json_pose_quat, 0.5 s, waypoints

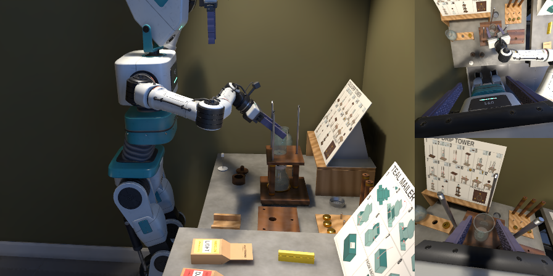R 567 -100 995, 76 6 -64, 9 -100 0, 69. L 302 4 1351, 0 0 -100, 0 -100 0, 128. Base. Camera 373 -1701 1555, -6 94 -34, 100 5 -3
{"right": {"position": [0.567, -0.100, 0.995], "rotation": [0.017, -0.906, -0.040, -0.422], "gripper": 0.069}, "left": {"position": [0.302, 0.004, 1.351], "rotation": [0.001, 1.000, 0.000, 0.001], "gripper": 0.128}, "base": [0.000, 0.000, 0.000]}

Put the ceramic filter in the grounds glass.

{"right": {"position": [0.550, -0.100, 1.013], "rotation": [0.017, -0.905, -0.040, -0.423]}, "left": {"position": [0.303, 0.004, 1.351]}}
